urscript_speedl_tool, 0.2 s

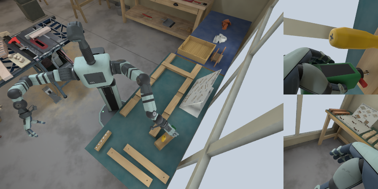R -722 906 305, 45 89 -8, -18 0 -98, 80, tips 13 -7 104, 18 86 105, 3 86 105, -11 86 102. L 200 1039 324, 33 90 27, -63 0 77, 46, tips 12 -13 105, 18 -71 106, 3 -71 105, -11 -90 103. Base. Camera 1206, -2 84 54, 100 2 0

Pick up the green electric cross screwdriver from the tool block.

speedl(in_tool([-0.001, -0.001, -0.001, 0.00, 0.00, 0.00]), a=5) # right
rq_move(0) # right
set_thumb([0.000, 0.000, 0.000]) # right
set_index([0.000, 0.000, 0.000]) # right
set_middle([0.000, 0.000, 0.000]) # right
set_ring([0.000, 0.000, 0.000]) # right
speedl(in_tool([0.000, 0.000, 0.000, 0.00, 0.00, 0.00]), a=5) # left
rq_move(186) # left
set_thumb([0.014, -0.084, -0.032]) # left
set_index([0.001, 0.056, -0.011]) # left
set_middle([0.000, 0.015, 0.001]) # left
set_ring([0.000, 0.000, 0.000]) # left
set_base([0.000, 0.000, 0.00])
